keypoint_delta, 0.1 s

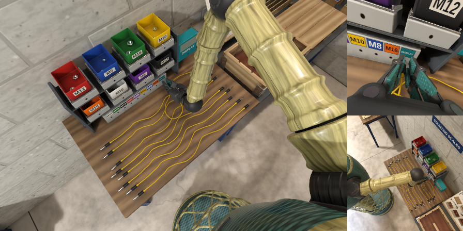R -50 925 590, -55 42 72, 80 1 60, 13. Camera 984, -2 92 40, 100 2 0

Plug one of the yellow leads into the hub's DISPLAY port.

R492509509507483514487483499
